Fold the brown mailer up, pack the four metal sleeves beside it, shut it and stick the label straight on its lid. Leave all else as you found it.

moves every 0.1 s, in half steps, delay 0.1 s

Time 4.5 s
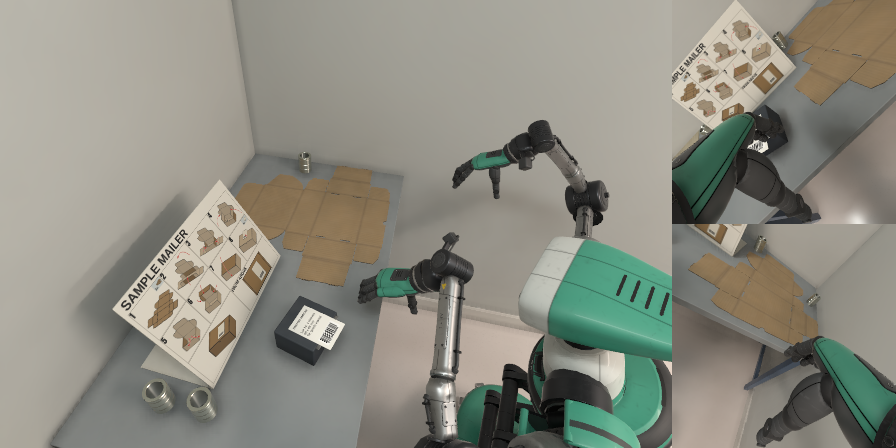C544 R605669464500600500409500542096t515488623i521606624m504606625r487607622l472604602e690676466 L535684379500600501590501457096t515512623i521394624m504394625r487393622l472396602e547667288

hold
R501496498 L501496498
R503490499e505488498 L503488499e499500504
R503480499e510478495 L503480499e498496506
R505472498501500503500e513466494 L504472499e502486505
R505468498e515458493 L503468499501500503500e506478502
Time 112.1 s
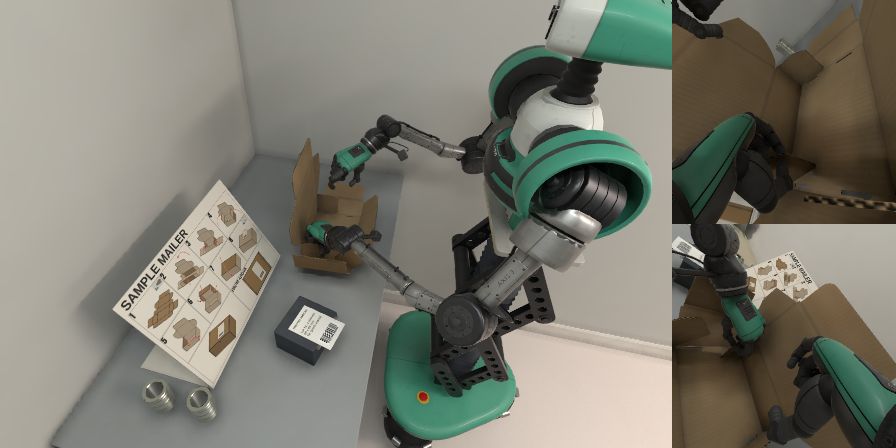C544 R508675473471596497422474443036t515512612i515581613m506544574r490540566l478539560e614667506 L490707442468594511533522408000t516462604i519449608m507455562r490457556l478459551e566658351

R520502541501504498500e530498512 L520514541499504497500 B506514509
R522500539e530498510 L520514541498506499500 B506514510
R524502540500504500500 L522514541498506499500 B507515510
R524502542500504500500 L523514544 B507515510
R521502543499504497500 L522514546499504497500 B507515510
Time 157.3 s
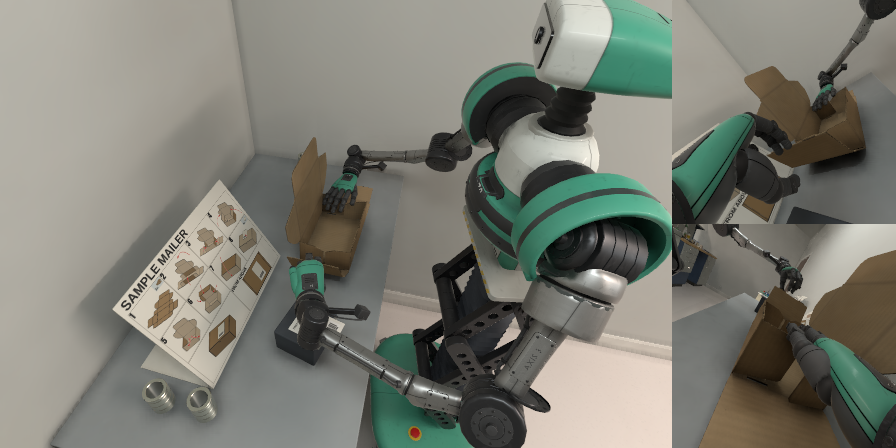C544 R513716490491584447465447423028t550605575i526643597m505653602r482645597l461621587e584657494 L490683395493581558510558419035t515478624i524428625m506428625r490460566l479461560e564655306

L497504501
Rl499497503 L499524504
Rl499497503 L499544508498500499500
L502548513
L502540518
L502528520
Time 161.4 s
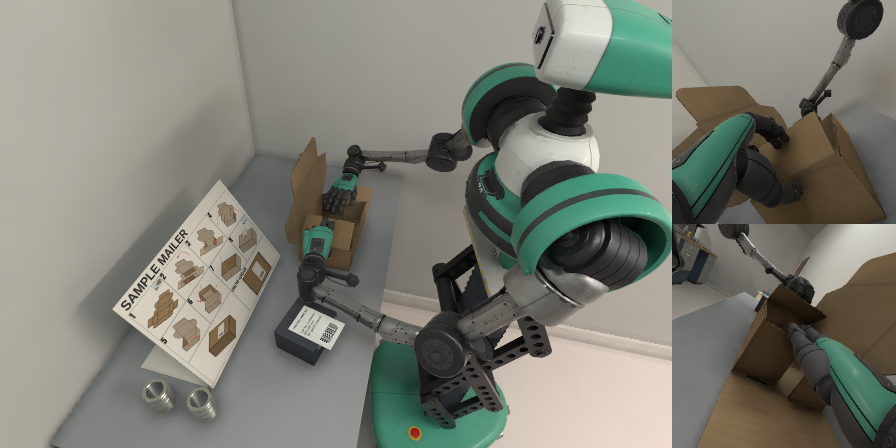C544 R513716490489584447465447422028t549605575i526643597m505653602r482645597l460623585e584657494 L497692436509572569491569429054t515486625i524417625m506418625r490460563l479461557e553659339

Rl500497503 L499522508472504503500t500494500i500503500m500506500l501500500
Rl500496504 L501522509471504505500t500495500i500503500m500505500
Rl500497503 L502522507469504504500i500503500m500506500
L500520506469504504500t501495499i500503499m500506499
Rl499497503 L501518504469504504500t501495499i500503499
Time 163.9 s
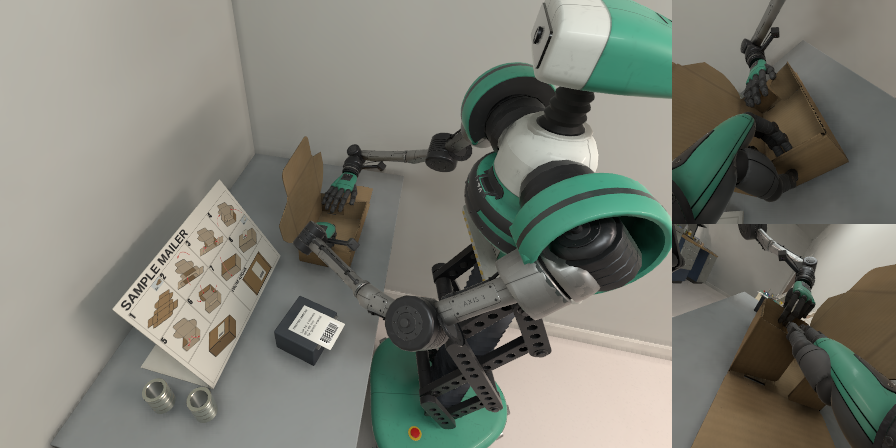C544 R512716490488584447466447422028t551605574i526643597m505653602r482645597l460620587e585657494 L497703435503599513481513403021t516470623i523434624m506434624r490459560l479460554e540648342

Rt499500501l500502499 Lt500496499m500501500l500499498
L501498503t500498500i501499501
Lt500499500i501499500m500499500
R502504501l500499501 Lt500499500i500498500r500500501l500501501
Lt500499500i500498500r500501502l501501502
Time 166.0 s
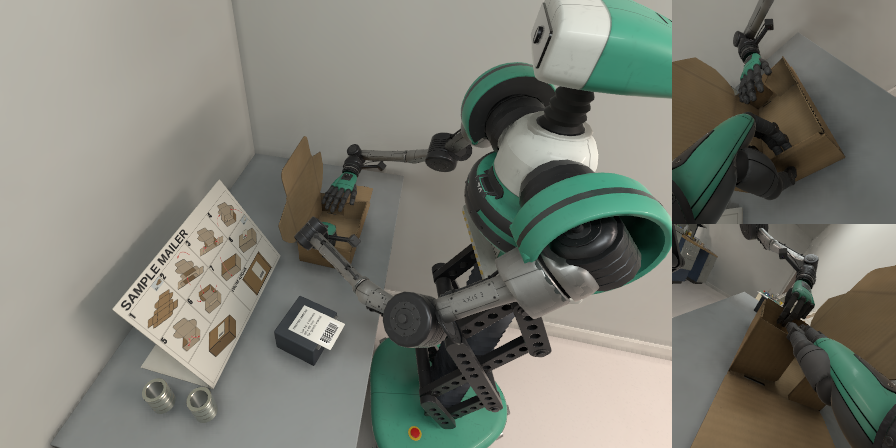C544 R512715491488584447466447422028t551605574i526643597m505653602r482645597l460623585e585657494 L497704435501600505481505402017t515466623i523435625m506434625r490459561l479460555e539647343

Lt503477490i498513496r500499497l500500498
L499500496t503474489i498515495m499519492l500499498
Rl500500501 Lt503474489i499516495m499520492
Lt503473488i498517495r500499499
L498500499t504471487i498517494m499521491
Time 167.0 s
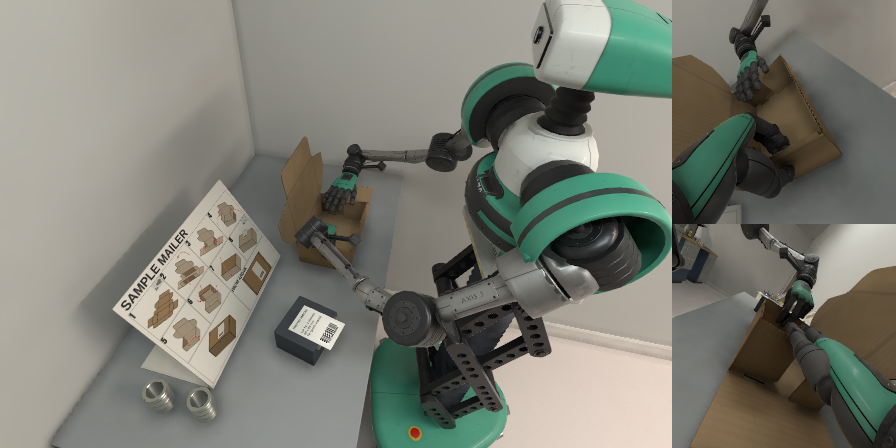C544 R512715491488584448466447422028t551605574i526643597m505653602r482645597l460622586e585657494 L497704434501600504481504402012t514464622i523438624m504437625r490458557l478459552e539647343

Rl500501499
Lt505466482i498518492r500499499
Rt500500501l500501499 L500500500t503472487i498513495m494516492l500499499
Rt501500501 Lt503470485i497514494m494518491
Lt504468484i497515494m495519491
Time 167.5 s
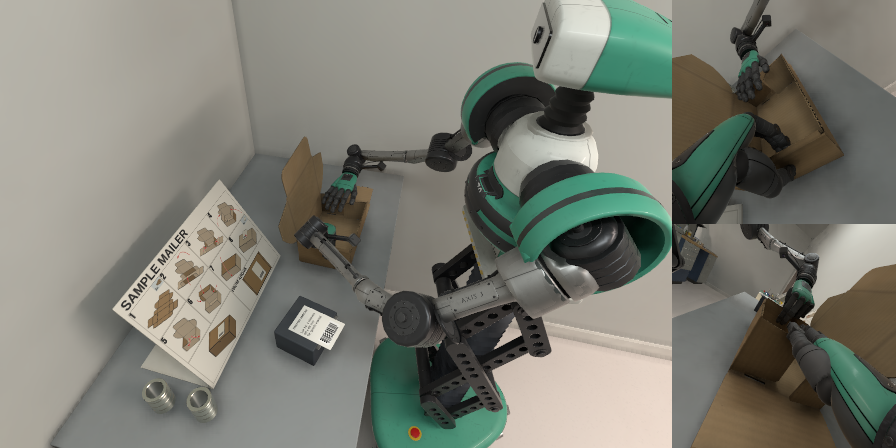C544 R512716490489584447466447422028t550606573i526643597m505653602r482645597l460623584e585657494 L497704434501600504481504402010t515464623i524440624m510439624r490457556l478459551e539647343

Rt500499501l500501500 Lt505472487i498513495m498516492r500500499
L498498499510500497500t507468484i498515494m500519491
Rl500499501 L499498497525500496500t508464480i498516493m502520489
Rt498500501l500498503 L499498496534500493500i498517493
Rl500498503 L500498494536500493500m503520489
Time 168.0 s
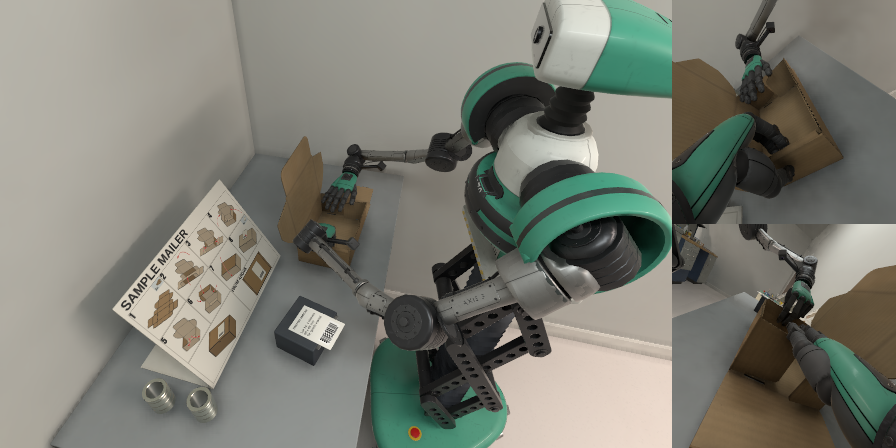C544 R512715490488584447466447422028t550605574i526643597m505653602r482645597l460624583e585657494 L497703434503599512481512403009t513464623i522441624m502439624r490457555l478458551e540648341

Rl500498503 L498498493538498494500t508464480
Rl500498502 L498498493539498492500
Rl500497503 L498500493537498491500t506466481i497519491m502522487
L498500495534498493500
Rt505499500 L499500497516498497500t505469484i497521490
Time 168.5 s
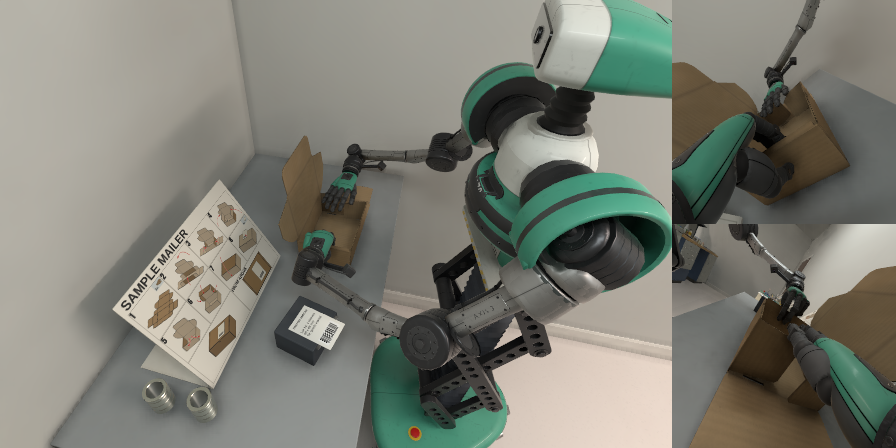C544 R512715491488584448467447422028t549605575i526643597m505653602r482645597l460623586e585657494 L497703433509589544482545412008t515461621i523439625m504438626r490457556l478458551e547655338

Rt506499500 L501500504491500501500
Rl499500499 L500500506475500504500t504475489i497520491m500523487
Rt504499499 L502502507471500505500t503480492i497516493m500520489
Rl499501498 L501502509468500506500t503478490i497517492m500520488
Rt501500500 L501502509468500506500t504474488m501520488e472474503
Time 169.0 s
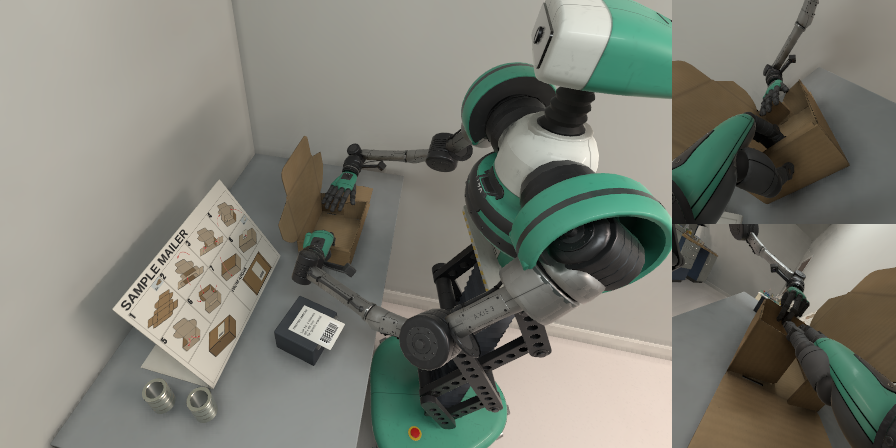C544 R512715490487584448467447422029t555604575i526643597m505653602r482645597l460621588e585657494 L497703433507593537482538409008t514462622i523439625m504438625r490457555l478458550e546654338

Rl500501497 L499502508471500505500t503477490i498513495m500516491
Rl500501497 L498504506471500505500t505472487i498514495m501517491
Rl500502496 L499504504480500504500t503475489i498512495m497514493
Rl499502495 Lt504471486i498513494m500516492
Rl499503494 L496506499498498499500t506467483i498515494m501518491
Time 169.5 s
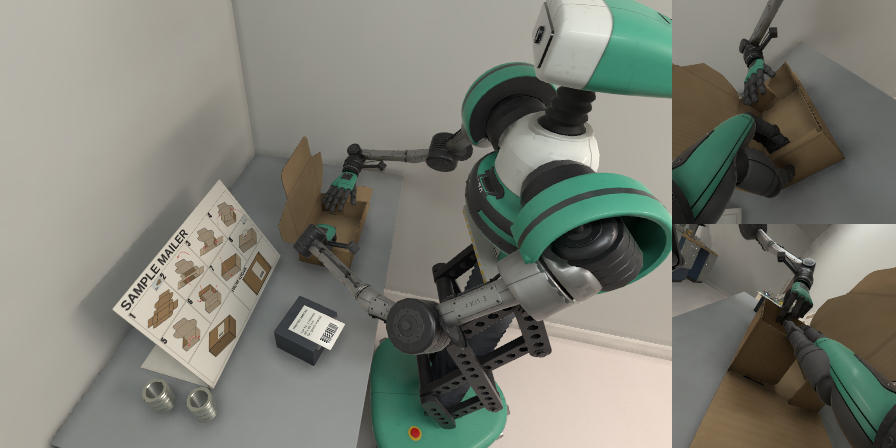C544 R512715491487584448467447422029t556604574i526643597m505653602r482645597l460623586e585657494 L497703434502599512480512403008t514464623i523442623m504441623r490457555l478458550e540648341

Rl499503494 L498506499t506464481i498516493m500519490
Rl499502494 Lm499518490
Rl499502494 Lt506462479i497518492m499520489
Rl499502494 Lm501521489
Rl501498503
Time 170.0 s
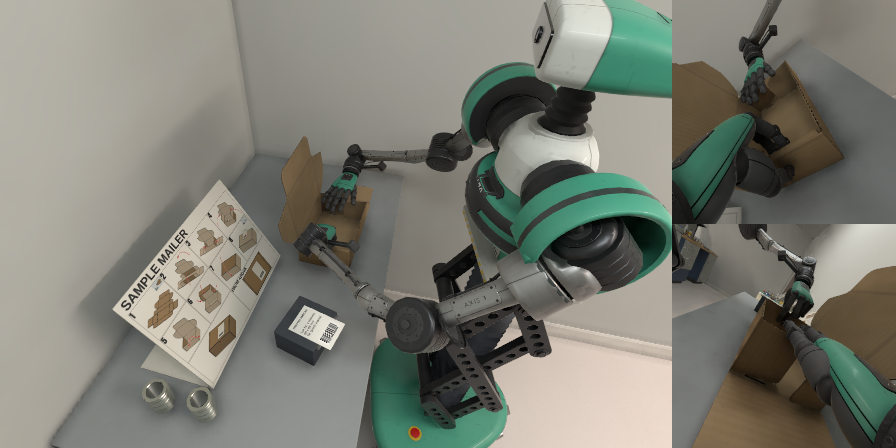C544 R512716490488584447466447422029t555605574i526643597m505653602r482645597l459626580e585657494 L497704434502599512481512403007t514464623i523443623m504441623r490457555l478458550e540648341

Rl501497507 L498502499504500499500
Rt500499501l501496507 L499500497509500499500
Rl500499501 L497498497520500496500
Rt501499502l501498503 L498498495532500494500
Rt500499502 L500500494537500491500
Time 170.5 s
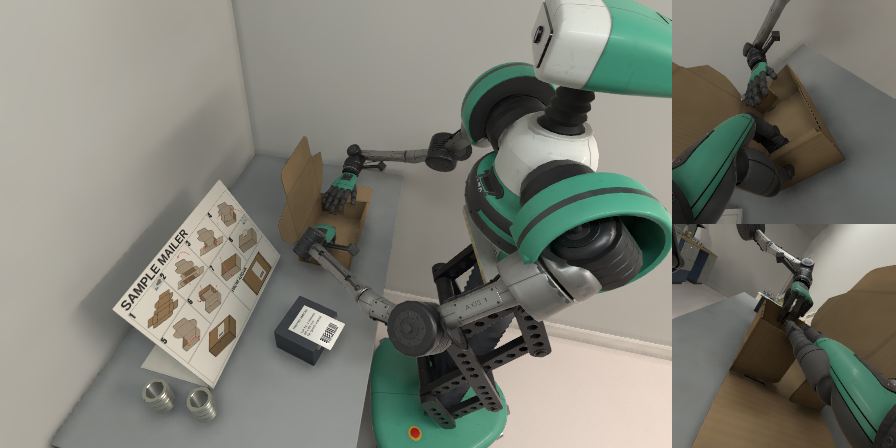C544 R512716490489584447466447422029t555605574i526643597m505653602r482645597l460624584e584657494 L497703434504598519481520404007t514463623i522442624m504441624r490457555l478458550e541649339

Rt500499502l501499502 L500498494537500491500
Rt500499501 L498498493536498493500t507464480i498520490m500523486
Rt501499501l500498502 L498500495535498495500t507466481
L499500497516500497500t506467483
Rt500500501 L501500503491500501500t503468483m498522486
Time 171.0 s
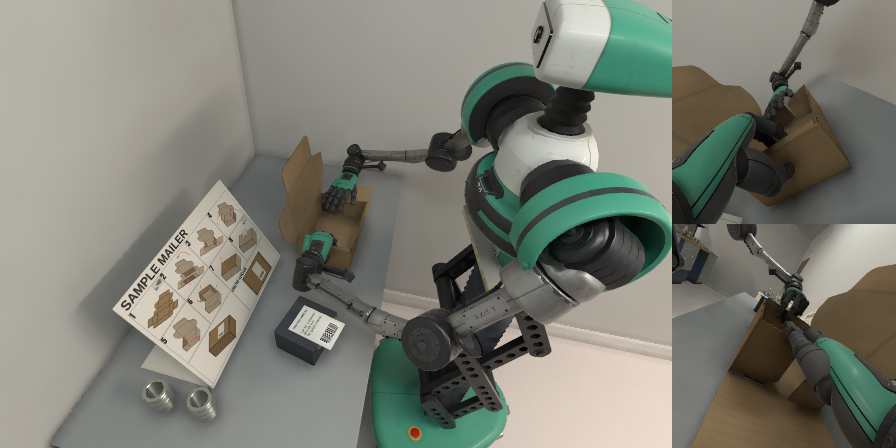C544 R512715491488584447466447422029t555604574i526643597m505653602r482645597l461623585e585657494 L497703433509587549484550415006t516462622i531441624m507440626r490457555l478458550e548656339

Rt500499501 L502498505477500505500t504466481i488522489m497523485
L502500507473502505500
Rt499500501l499500500 L501500509471502505500t506466482m499524485
Rt500500501 L501502509468500506500t507470485i496519491m499522487
Rt499500500 L500504506468500506500t508466481i497520490m499522486e473474505
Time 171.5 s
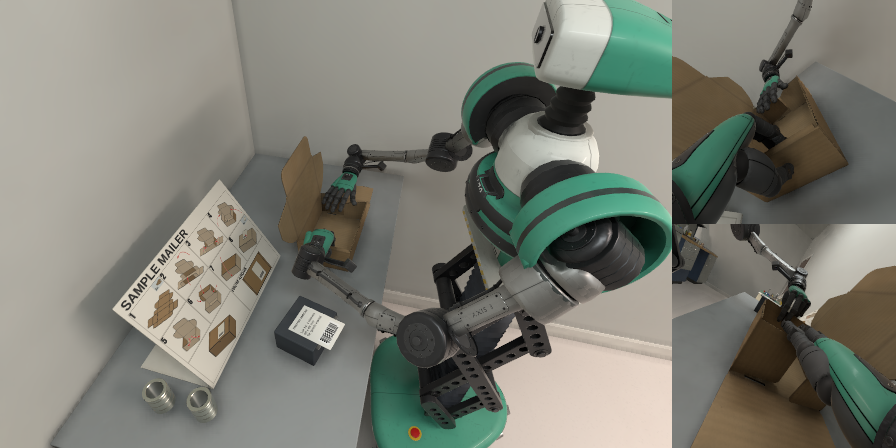C544 R512715490488584447466447422030t557603575i526643597m505653602r482645597l460622585e585657494 L497703433506595529482530406006t514462622i522442624m506441625r490457555l478458550e543651339

L500506506471500505500t508464481i498519491
Rt499500500 L501506504480500504500t507464480m498521487
Rt499500501 Lt507463480i500517492m499520488
Rt502499501
Rt501499501
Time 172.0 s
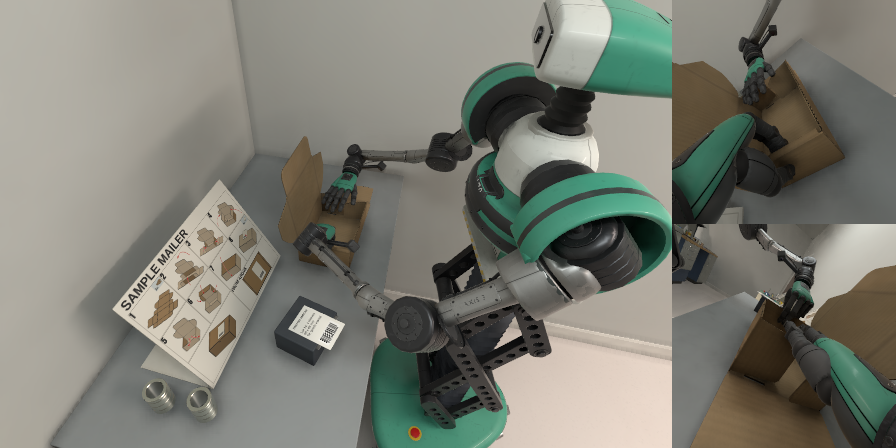C544 R512715490488584447466447422029t554604574i526643597m505653602r482645597l460623585e585657494 L497703434502599512481512403005t515463623i521443623m506442623r490457555l478458550e539647341

Rt500500501
R500506500 L498506499
R500508500
hold
R500510500t501499501l501499501
hold
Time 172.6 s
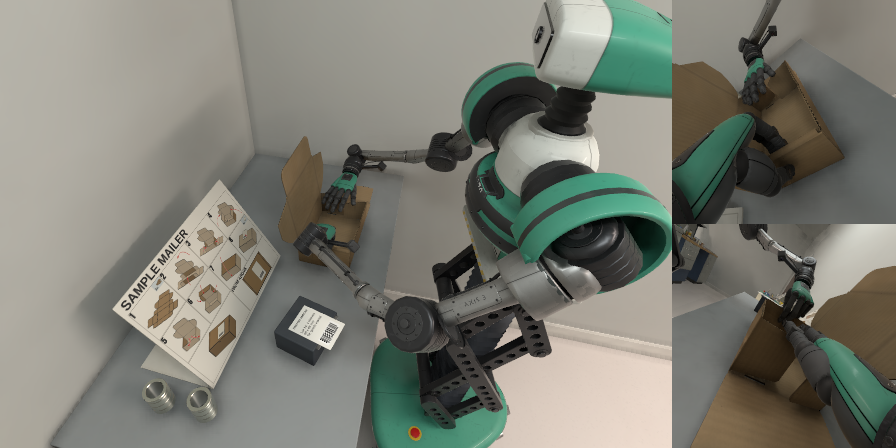C544 R512716490488584447466447422029t555604574i526643597m505653602r482645597l460623585e584657494 L497703434502599512480512403005t514463623i520443623m505442623r490457555l478458550e539647341

Rt501499501
Rt500499501
hold
Lt507464480m500519489
Rt500499502l499499501 L498510499t505470486i501513495m500516492
Rt499499502 L498516499t504477491i501509497m500513494
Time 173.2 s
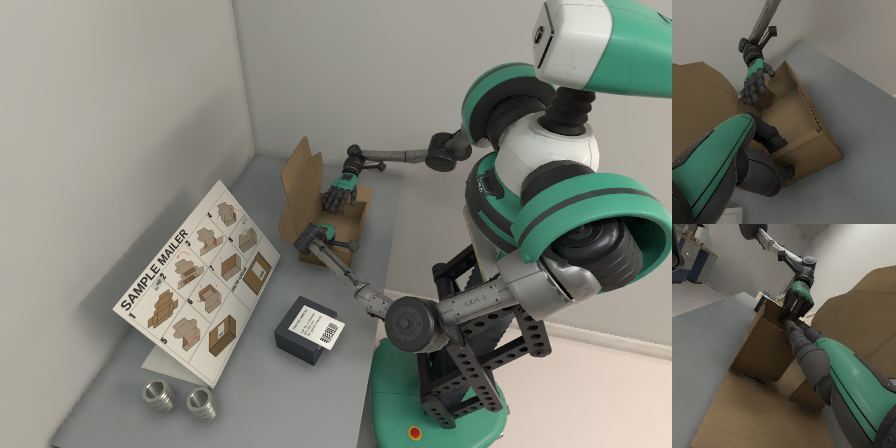C544 R512716490488584447466447422029t555604574i526643597m505653602r482645597l461623585e584657494 L497703434502599512480512403005t514463623i520443623m505442623r490457555l478458550e539647341

L498522499t503482493i501507498m500511495
Rt500499502l500499502 L501526498t502485495i499505498m500509496
Rt502498502 L501532498t502484494i500503499m500506498
Rl500499501 L499534497t502485495
Rt501499501 L499536497t502486496i500502500m500505499
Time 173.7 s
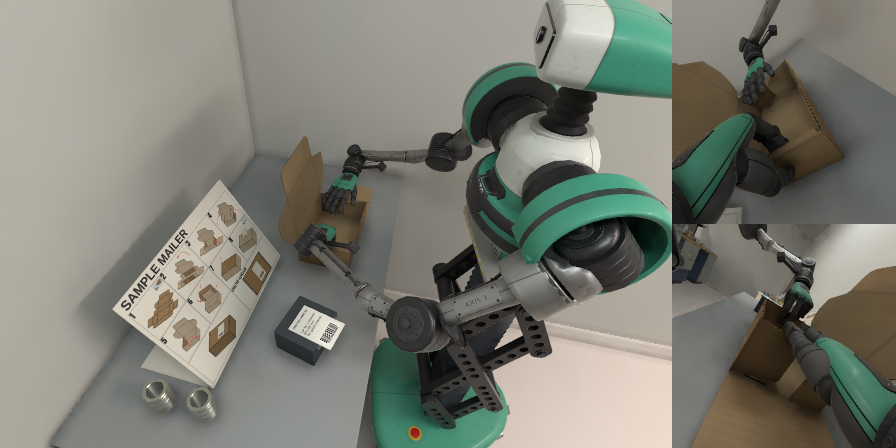C544 R512715490488584447466447422029t554604575i526643597m505653602r482645597l460623585e584657494 L497704434501599513481513403007t514465623i523443623m505442623r490456555l478458550e540648341

Rt500500501 L499538497m500505499
L499538496t502487496i500501500m500504499
Rt502499501 L499540496
Rt502498501
Rt503498501
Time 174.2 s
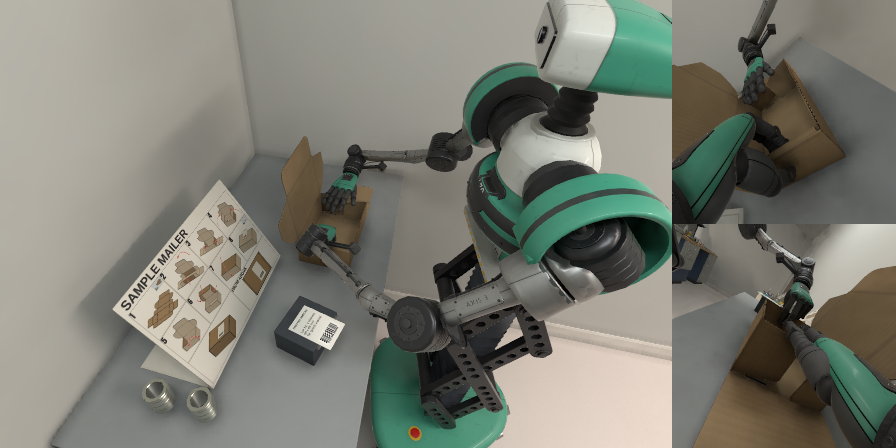C544 R512716490488584447466447422029t555604574i526643597m505653602r482645597l460622585e584657494 L497705434499599513480513403007t515466624i523444624m506444624r490457554l478458550e540648341

L500540494t502487496m500502499
Rt503498501
Rl501499501
hold
Rt503498501l501499502
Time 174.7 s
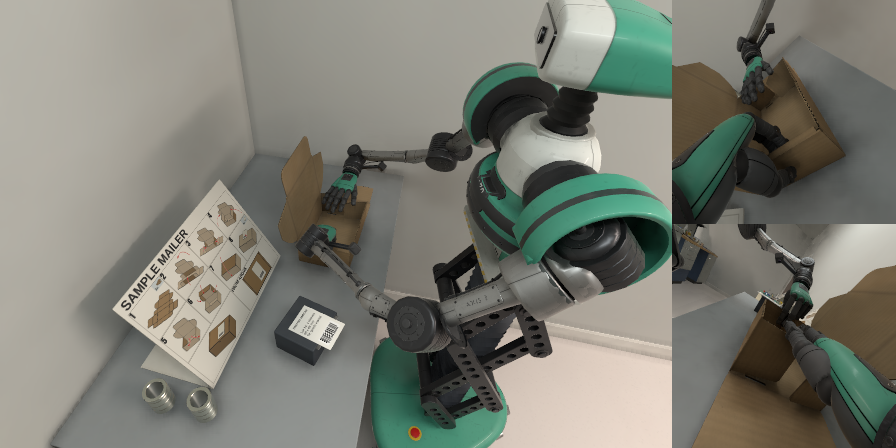C544 R512716490488584447466447422029t555604574i526643597m505653602r482645597l460622585e584657494 L497705434498599513480512403007t515466624i523444624m506445623r490456554l478458550e540648341

Rt504498502l500500501 Lt502485495
L499530496t503473489i499506497m500507496r500501502l501501501
L499522496t506460478i498514493m499514491
Rt501499501 L499514496t507458476i498514493m499515491
L499510497t507458476i497514494m499516491
